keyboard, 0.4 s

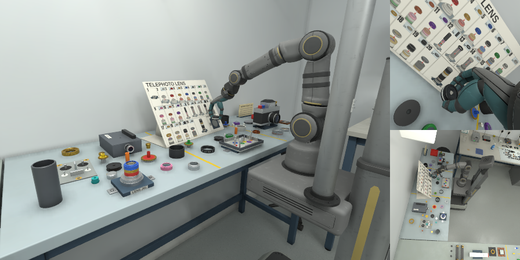R 106 214 1005, 1 100 1, -69 0 72, 34, tips 13 15 104, 20 61 105, 5 61 105. Base. Camera 314, 0 27 96, 100 -2 0

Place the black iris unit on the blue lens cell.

> a54 s77 q7 x15
